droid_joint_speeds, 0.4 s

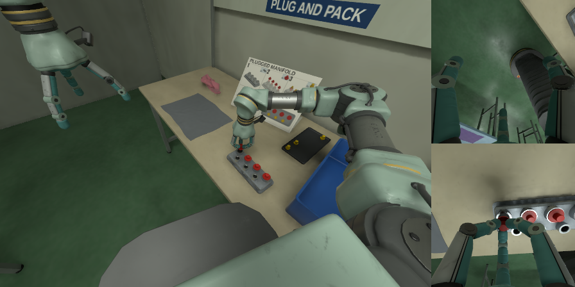R joints 87 52 -98 107 -130 98 48, 485 -290 87, 6 -6 -100, -93 36 -8, 10, tips 0 -13 146, 12 7 146, -11 6 145. L joints 121 27 -99 81 -107 124 -80, 520 155 385, 0 0 -100, 0 -100 0, 142, tips 0 82 147, 71 -41 147, -71 -41 147. Torso joints 388. Base. Head -20 48. Camera 101 -28 601, 63 -23 -75, -34 -94 0

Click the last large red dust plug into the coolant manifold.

[-0.15, -0.01, 0.01, -0.07, -0.02, -0.15, 0.03, 1.00, 0.000, 0.000, 0.000, 0.000, 0.000, 0.000, 0.000, 0.000, 0.000, 0.00, 0.00, 0.00, 0.00, 0.00, 0.00, 0.00, 0.00, 0.000, 0.000, 0.000, 0.000, 0.000, 0.000, 0.000, 0.000, 0.000, 0.000, 0.000, 0.000, 0.000, 0.00, 0.00]
